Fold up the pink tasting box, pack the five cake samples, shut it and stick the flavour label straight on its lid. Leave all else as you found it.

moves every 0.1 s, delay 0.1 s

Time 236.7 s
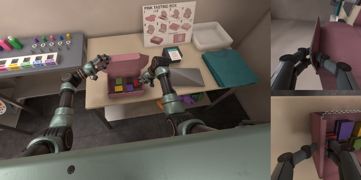C560 R512675362470595511405472484002t500496640i512514646m488514646e543622278 L460633375582489557506599510000t500505644i512490647m488493646e426621267

L498513506528501510500
L498512506522501510500
L499510505512500506500
L499507504505500503500
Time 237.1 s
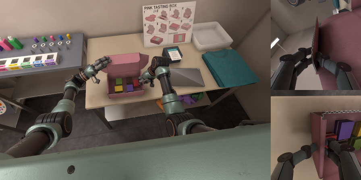C560 R512675362470595511405472484002t500496640i512514646m488514646e543622278 L459636376584477550498590544000t500505644i512490647m488493646e425613279

hold
hold
L499505501499500500500t500478486i500525486m500520489
L495505498498500497500t500489495i500513495m500510496
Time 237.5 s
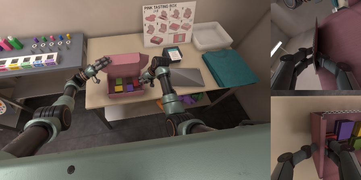C560 R512675362470595511405472484002t500496640i512514646m488514646e543622278 L459637376584476548495586551000t500506644i512491647m488493646e425610282

L489506494496500494500t500501500i500500501m500501500
L479508488494499495500t500502500i500498500m500499500
L470510483493499497500t500503500i500498499m500498499
L466511480492499498500t500504500i500498498m500499498
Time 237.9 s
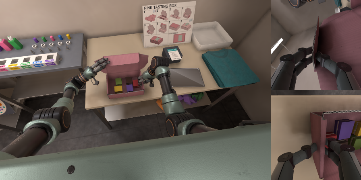C560 R512675362469594511406471484002t500496639i512514647m488515647e542622278 L457637374583473549500587549000t500506645i512489648m488490648e423612279

L467510482489499498500t500510500i500494498m500493498
L472508488484497499500t500518501i500485500m500484500
L478507494478495500500t500520501i500484500m500481500
L484506500471492501500t500515501
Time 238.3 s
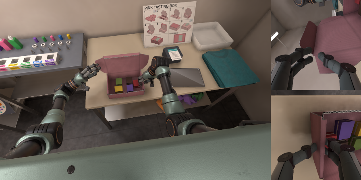C560 R513675362470595511405472484002t500496639i512514647m488515647e543622278 L443641366581480555501594533016t500516645i512481646m488484646e417619266

L488505505467491501500m500492500
L490504507466490501500
L490503509466490501500
L491503510466490501500t500501500
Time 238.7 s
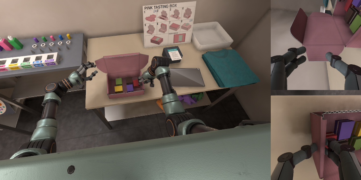C560 R512675362470595511405472484002t500496639i512514647m488515647e543622278 L437644367574510567497599489044t500531646i512470646m488470646e413622253

L491504511466490501500
L490505511465489501500
L490505512464489501500
L490505513464489502500
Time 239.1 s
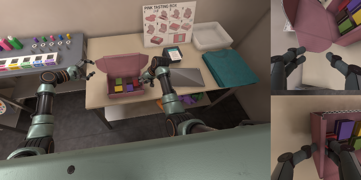C560 R512675362470595511405472484002t500496639i512514647m488515647e543622278 L433646371563544564501582443045t500531646i512470646m488470646e412621256

L491505515466490502500
L493505521472492501500
L495505528480494501500
L499504533489497501500
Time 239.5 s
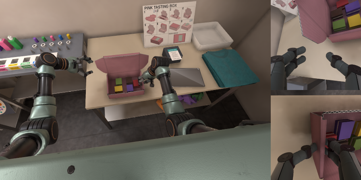C560 R512675362470595511405472484002t500496639i512514647m488515647e543622278 L428649376555571545510548413045t500532646i512470646m488470646e414613274

L501503536495499501500
L502504531
L502502518
L500502506
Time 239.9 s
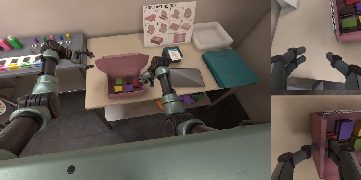C560 R512675362470595511405472484002t500496639i512514647m488515647e543622277 L428650389553575538512538408045t500532646i512470646m488470646e418599291

hold
hold
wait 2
L501501500
hold
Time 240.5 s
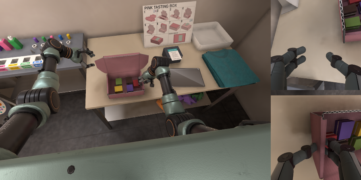C560 R512675362470595511406472484002t500496639i512514647m488515647e543622278 L428650391553576539512539409045t500532646i512470646m488470646e418597292

hold
hold
L514502502493500501500t500505500i500495500m500495500
L526503503488500501500
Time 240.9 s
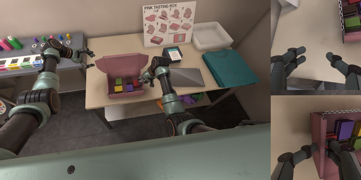C560 R512675362470595511406472484002t500496639i512514647m488515647e543622278 L429650391553576539512539409045t500532646i512470646m488470646e418597292

L526501498489501500500
L516501488493501499500
L511500481496500499500
L511499478497500498500
